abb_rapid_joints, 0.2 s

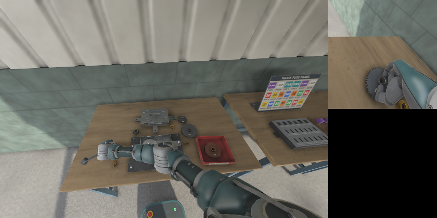R joints 45 -18 -90 50 15 -49 65, 472 320 831, -2 7 -100, 89 45 1, 14, tips 17 26 107, 17 66 108, 6 45 64, -10 41 57, -22 41 52. Torso joints 847. Base. Head -8 47. Camera 134 -10 1568, 67 -10 -73, -14 -99 0
MoveAbsJ [45.4,-17.7,-90.2,49.8,14.9,-48.9,64.9], vmax, fine, tool0;
g_MoveTo 14.5;
Set_thumb [17.5,25.9,107.1];
Set_index [17.4,66.2,108.3];
Set_middle [6.4,44.5,63.6];
Set_ring [-10.0,41.4,56.8];
Set_little [-21.6,40.9,51.7];
Set_torso [846.8];
Set_base [0.0,0.0,0.0];
Set_head [-8.1,46.9];

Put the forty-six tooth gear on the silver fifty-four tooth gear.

MoveAbsJ [46.6,-12.3,-88.9,60.9,14.3,-55.6,67.6], vmax, fine, tool0;
g_MoveTo 0.2;
Set_thumb [19.5,49.9,95.0];
Set_index [22.2,42.2,93.3];
Set_middle [6.4,44.4,63.6];
Set_ring [-10.4,42.7,55.7];
Set_little [-21.4,41.2,50.9];
Set_base [0.2,0.0,0.0];
